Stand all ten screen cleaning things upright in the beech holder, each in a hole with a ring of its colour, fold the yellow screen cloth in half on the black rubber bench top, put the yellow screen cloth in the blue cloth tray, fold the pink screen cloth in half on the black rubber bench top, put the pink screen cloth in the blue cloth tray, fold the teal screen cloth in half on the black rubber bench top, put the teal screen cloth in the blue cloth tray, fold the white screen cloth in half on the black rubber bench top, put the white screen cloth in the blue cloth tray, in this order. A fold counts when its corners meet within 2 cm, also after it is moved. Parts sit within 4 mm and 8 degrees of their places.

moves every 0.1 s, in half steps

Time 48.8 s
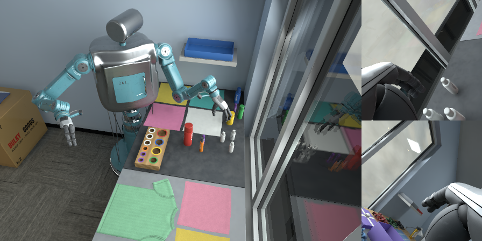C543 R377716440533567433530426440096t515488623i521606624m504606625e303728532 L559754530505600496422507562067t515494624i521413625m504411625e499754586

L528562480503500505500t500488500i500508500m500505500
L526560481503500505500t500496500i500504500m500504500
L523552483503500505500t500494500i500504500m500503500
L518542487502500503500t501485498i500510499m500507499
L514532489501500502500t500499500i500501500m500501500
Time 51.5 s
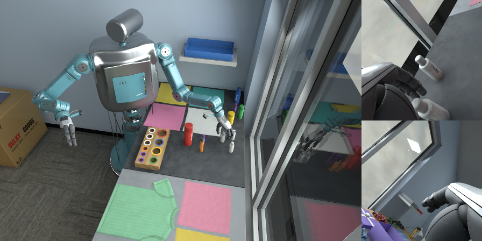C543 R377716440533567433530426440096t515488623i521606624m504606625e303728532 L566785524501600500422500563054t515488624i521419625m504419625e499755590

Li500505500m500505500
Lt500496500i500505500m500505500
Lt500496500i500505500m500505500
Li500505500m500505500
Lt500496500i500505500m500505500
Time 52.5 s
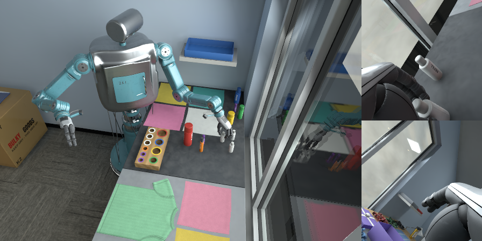C543 R377716440533567433530426440096t515488623i521606624m504606625e303728532 L566785524501600500422501563026t515475624i521434626m504434625e499755590

Lt500495500i500503500m500505500
Lt500500499i500500499m500505500
Lt500500499i500500499m500505500
Lt501493498i500506498m500501499
Lt501487498i500509499m500501499
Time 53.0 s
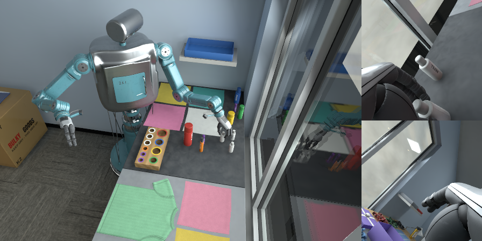C543 R377716440533567433530426440096t515488623i521606624m504606625e303728532 L566785524501600500422501563022t515475624i521437625m504439626e499755590

Lt501489498i500507499m500500499
Lt501489498i499507498m500502499
Lt501489498i499508498
hold
hold
R500494500 L500496500
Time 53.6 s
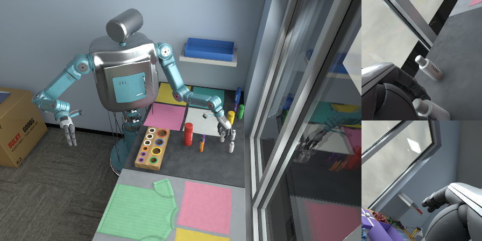C543 R377716440533567433530426440096t515488623i521606624m504606625e303728532 L566785524501600500422501563021t515473625i521436626m504438625e499755590

R500480500e509496504 L500480500e506480506
R499462503e518488505 L502462499e508458509
R499450503e518476505 L501450502e508446509
R498452501e515472502 L498454501i499509497e505448508
R501462497e515474505 L500460500e505452508
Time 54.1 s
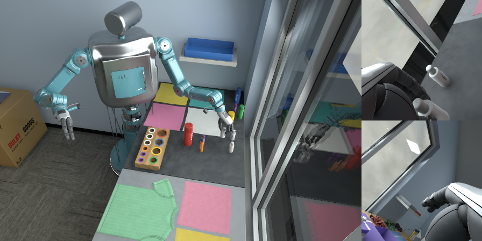C543 R377705441533567433530426440096t515488623i521606624m504606625e306723533 L566774524501600500422501563021t515473625i521437626m504438625e501745592

R501478497e513484506 L500476500t502489497i499510497m500503499e504462507
Re509498504 Lt502488497e503482505
Li500509497
hold
L502498499
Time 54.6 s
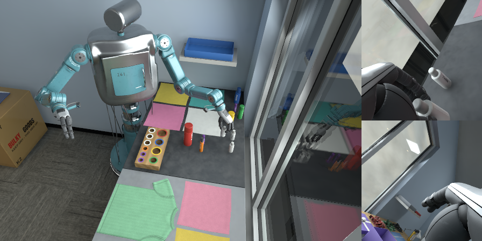C543 R377704440533567434530426440096t515488623i521606624m504606625e308722533 L566773524501600500422500563020t515473625i521437626m504439625e502741593

hold
hold
L497500502
L492500505500502500500
R500500500 L480498510500504500500
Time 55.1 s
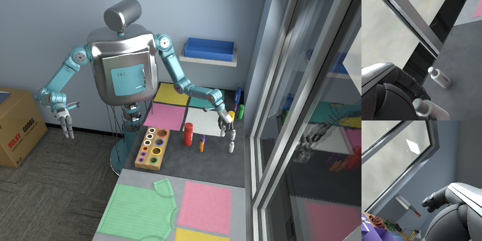C543 R377703440533567433530426440096t515488623i521606624m504606625e308722533 L565773525501600500423501563020t515473625i522437626m504439625e501741594

L474496514500506500500
L461496520500508500500
L452496525501510502500
L440496533501512502500
L434496537500514500500
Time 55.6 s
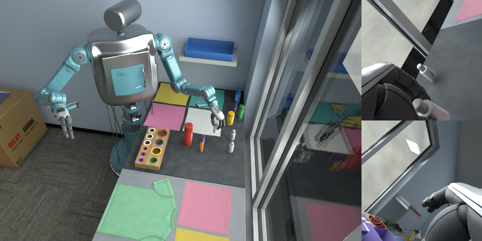C543 R377703440533567433530426440096t515488623i521606624m504606625e308722533 L554772530501600500427500569020t515473625i522437626m504439625e495745602

L426496540500516500500t502487497i499510497
L424496541501516502500t502486497i499511497
L422496538501518502500e477508564
L422496533501518502500e487502570
L419496530501520502500e483500563
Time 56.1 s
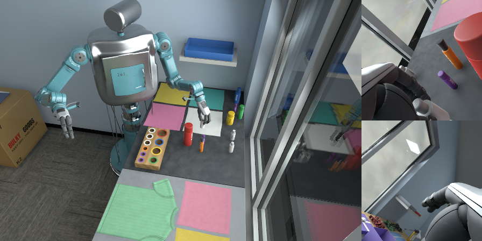C543 R377703440533567433530426440096t515488623i521606624m504606625e308722533 L532770540501600500440500580020t515473625i521437626m504439625e487748618

L417498526499520503500
L417500522499522503500
L419500518500522500500e481496545
L427500515500520500500e503490546
L436500512500518500500e505490537
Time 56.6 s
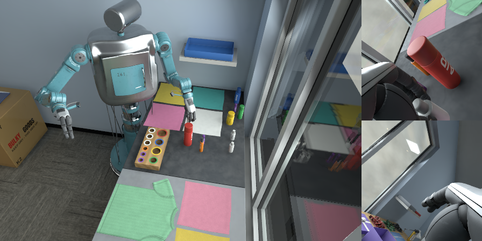C543 R377703440533567433530426440096t515488623i521606624m504606625e308722533 L511770545501600500456500590020t515473625i521437626m504439625e482747631

L447500510501514502500
L458500508501512502500
L470500505
L482500502500504500500
L492500503500502500500
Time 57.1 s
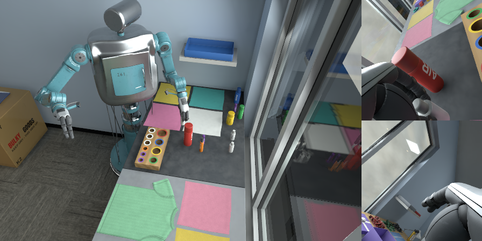C543 R377703440533567433530426440096t515488623i521606624m504606625e308722533 L503770546500600500463500593020t515473625i521437626m504439625e480747635

L498500501
hold
hold
L497500499500502500500i499512496
L490500499500506500500
L481500496500508500500
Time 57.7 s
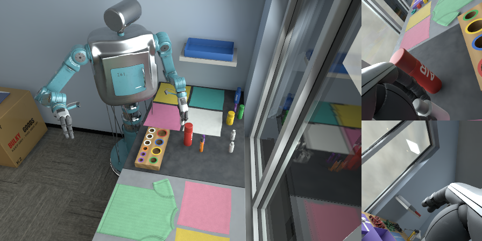C543 R377703440533567433530426440096t515488623i521606624m504606625e308722533 L501770546500600500466500594020t515473625i521437626m504439625e480746635

L472502494500512500500
L461502494500516500500
L451502493500520500500
L442502491498526501500
L436502488499528503500
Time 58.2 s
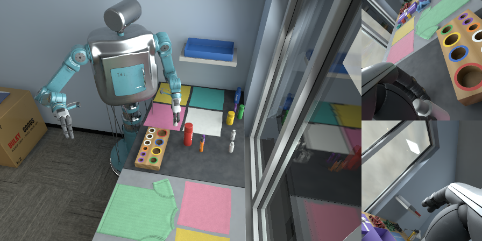C543 R377703440533567433530426440096t515488623i521606624m504606625e308722533 L489771544500600500483500599020t515473625i521437626m504439625e479746635

L431504489501530502500
L429504488500532500500
L429504488500532500500
L429502488500530500500
L429502488501530502500
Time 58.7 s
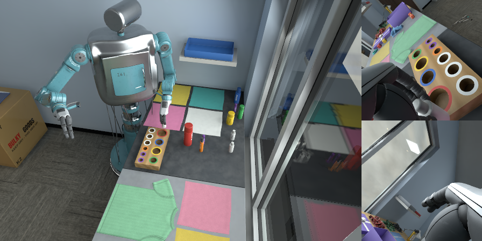C543 R377703440533567433530426440096t515488623i521606624m504606625e308722533 L470772540501600500511500599020t515473625i521437626m504439625e480748631

L431504489499530503500
L440504491499528503500
L447502491500524500500
L455502493500518500500
L466502495500514500500
